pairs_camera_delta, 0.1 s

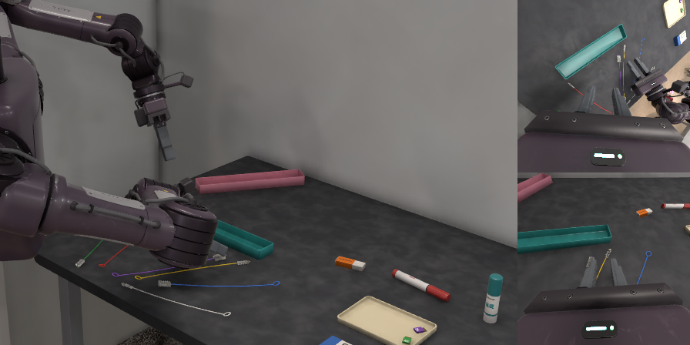R -89 156 1792, 64 38 67, 65 19 -74, 24. L -197 -39 1888, 29 96 5, 18 0 -98, 31. Camera 889, 3 -92 -39

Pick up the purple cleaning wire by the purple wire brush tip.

R: position x=+2 y=-13 z=+18 rotation rx=+3.9 ry=+6.9 rz=+4.6 | L: position x=+0 y=+0 z=+0
